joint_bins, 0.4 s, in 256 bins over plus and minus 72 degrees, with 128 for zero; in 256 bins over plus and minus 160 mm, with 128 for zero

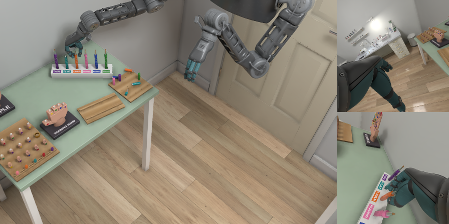R joints 5 35 18 80 11 -72 41, 470 -644 889, -6 9 -99, 51 -86 -11, 16, tips 15 31 125, 24 62 126, 6 62 125, -10 41 65. L joints 25 -9 -37 120 -16 -115 29, 459 -3 1138, 0 0 -100, -100 0 0, 96, tips 15 12 123, 21 -106 124, 4 -106 125, -13 -107 122. Torso joints 467. Base. Camera 1612 474 2301, -58 -29 -76, -52 85 7

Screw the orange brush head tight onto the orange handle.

120 138 128 124 167 144 73 42 128 128 128 128 128 128 128 128 128 128 128 128 128 128 128 128 128 128 128 255 128 128 128 128 128 128 128 128 128 128 128 128 128 128 128 128
